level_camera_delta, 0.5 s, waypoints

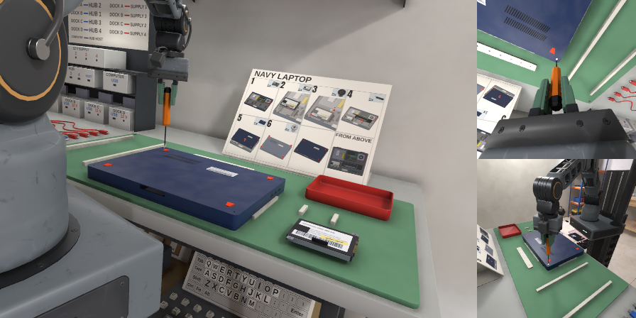R -171 93 817, 0 100 1, -99 0 -14, 18. Base. Camera 257, 3 27 96, 99 -12 0

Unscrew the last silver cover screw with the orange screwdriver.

R500505500500513500491 B500500500
